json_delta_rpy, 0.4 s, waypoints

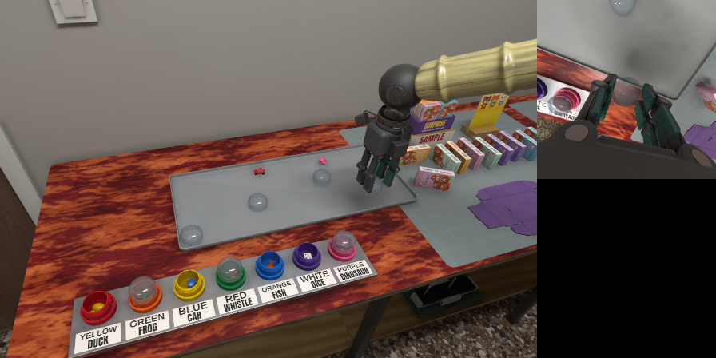R 727 -324 113, 0 -1 -100, 4 -100 1, 42. Camera 238 147 647, 70 -29 -66, -35 -94 3

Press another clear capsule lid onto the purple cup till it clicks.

{"arm": {"position": {"x": -63.1, "y": 138.7, "z": -0.2}, "rotation": {"roll": 0.4, "pitch": 0.2, "yaw": 0.0}, "grip": 0.32}}
